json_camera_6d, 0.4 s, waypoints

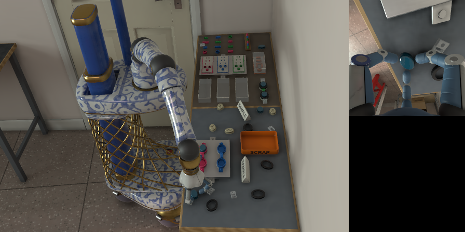R 74 299 1563, 10 73 67, 66 46 -60, 39, tips 0 -28 133, 24 14 133, -24 13 133. Base. Camera 2035, -11 -74 -67
{"arm": {"position": [0.074, 0.299, 1.563], "rotation": [0.749, -0.502, 0.432, 0.655, 0.461, -0.599], "gripper": 0.039, "thumb": [0.000, -0.028, 0.133], "index": [0.024, 0.014, 0.133], "middle": [-0.024, 0.013, 0.133]}, "base": [0.000, 0.000, 0.000]}

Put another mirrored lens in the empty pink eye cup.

{"arm": {"position": [0.075, 0.302, 1.565], "rotation": [0.749, -0.502, 0.433, 0.655, 0.459, -0.600], "gripper": 0.035, "thumb": [0.000, -0.025, 0.133], "index": [0.022, 0.013, 0.133], "middle": [-0.021, 0.012, 0.133]}, "base": [0.000, 0.000, 0.000]}
